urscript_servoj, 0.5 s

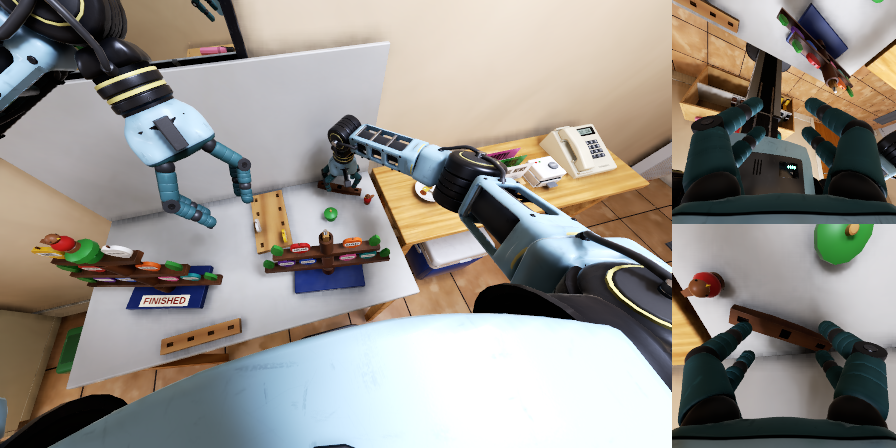R joints 64 20 -77 56 -118 73 131, 602 -154 67, 13 -1 -99, 8 100 0, 69, tips 19 -41 131, 19 44 132, -19 46 131, -19 -43 131. L joints 92 42 -70 109 -55 105 16, 343 98 390, -37 -21 -91, 48 -88 0, 43, tips 19 29 131, 19 -30 131, -19 -30 131, -19 29 131. Torso joints 776. Base. Head -14 60. Camera 119 -16 659, 48 -12 -87, -24 -97 0
servoj([1.1149, 0.3464, -1.3385, 0.9785, -2.0530, 1.2828, 2.2852]) # right
rq_move(98) # right
set_thumb([0.019, -0.041, 0.131]) # right
set_index([0.019, 0.044, 0.132]) # right
set_middle([-0.019, 0.046, 0.131]) # right
set_ring([-0.019, -0.043, 0.131]) # right
servoj([1.6112, 0.7257, -1.2188, 1.8956, -0.9670, 1.8277, 0.2717]) # left
rq_move(157) # left
set_thumb([0.019, 0.029, 0.131]) # left
set_index([0.019, -0.030, 0.131]) # left
set_middle([-0.019, -0.030, 0.131]) # left
set_ring([-0.019, 0.029, 0.131]) # left
set_torso([0.776])
set_base([0.000, 0.000, 0.0000])
set_head([-0.2430, 1.0487])

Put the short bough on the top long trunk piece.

servoj([1.1105, 0.4851, -1.3383, 1.0314, -1.8834, 1.2107, 1.3243]) # right
rq_move(159) # right
set_thumb([0.019, -0.028, 0.131]) # right
set_index([0.019, 0.030, 0.132]) # right
set_middle([-0.019, 0.031, 0.131]) # right
set_ring([-0.019, -0.029, 0.131]) # right
set_middle([-0.019, -0.029, 0.131]) # left
set_base([0.000, 0.000, -0.0003])
